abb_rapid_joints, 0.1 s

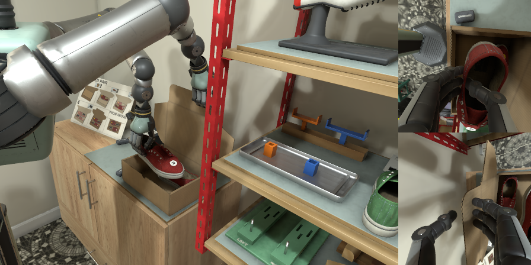R joints 118 -12 -116 69 -55 12 -27, 642 174 391, 43 19 -88, -80 -38 -47, 28, tips 0 -24 144, 23 22 147, 0 22 146, -23 22 146. L joints 107 43 -126 129 -64 -5 14, 394 214 196, 0 0 -100, 92 40 0, 0, tips 0 6 143, 23 -8 146, 0 -10 145, -23 -12 146. Torso joints 859. Base. Camera 199 -739 755, 36 82 -44, 92 -38 6
T_ROB_R: MoveAbsJ [118.3,-12.5,-115.9,69.2,-54.8,12.3,-26.6], vmax, fine, tool0;
T_ROB_R: g_MoveTo 28.2;
T_ROB_R: Set_thumb [0.0,-23.5,144.4];
T_ROB_R: Set_index [23.0,22.2,146.7];
T_ROB_R: Set_middle [0.0,22.4,146.4];
T_ROB_R: Set_ring [-23.0,22.2,146.3];
T_ROB_L: MoveAbsJ [107.1,43.4,-126.0,128.7,-63.7,-4.9,13.8], vmax, fine, tool0;
T_ROB_L: g_MoveTo 0.0;
T_ROB_L: Set_thumb [0.0,6.4,143.5];
T_ROB_L: Set_index [23.0,-8.1,145.7];
T_ROB_L: Set_middle [0.0,-10.1,145.4];
T_ROB_L: Set_ring [-23.0,-12.3,145.7];
Set_torso [858.8];
Set_base [0.0,0.0,0.0];

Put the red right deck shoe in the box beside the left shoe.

T_ROB_R: MoveAbsJ [118.3,-12.6,-116.0,69.0,-54.8,12.4,-26.7], vmax, fine, tool0;
T_ROB_R: g_MoveTo 28.4;
T_ROB_R: Set_thumb [0.0,-23.9,144.5];
T_ROB_R: Set_index [23.0,20.2,146.7];
T_ROB_R: Set_middle [0.0,22.3,146.4];
T_ROB_R: Set_ring [-23.0,22.3,146.4];
T_ROB_L: MoveAbsJ [100.3,44.5,-124.0,124.2,-63.0,-6.2,8.6], vmax, fine, tool0;
T_ROB_L: Set_thumb [0.0,-18.7,128.0];
T_ROB_L: Set_index [23.0,4.1,140.6];
T_ROB_L: Set_middle [0.0,6.9,137.4];
T_ROB_L: Set_ring [-23.0,3.7,137.7];
Set_base [0.0,-0.1,0.0];
